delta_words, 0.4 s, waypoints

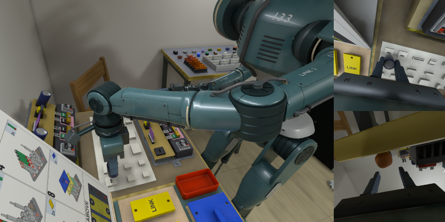R -18 473 806, -98 6 -21, 21 0 -98, 52. L -117 464 415, -1 100 -1, -36 0 93, 28. Base. Camera 534, 4 56 83, 100 -6 0

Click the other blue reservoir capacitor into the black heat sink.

R right 0 L right 78 up 24 away 65 tipaway 0 close 9 B500500500
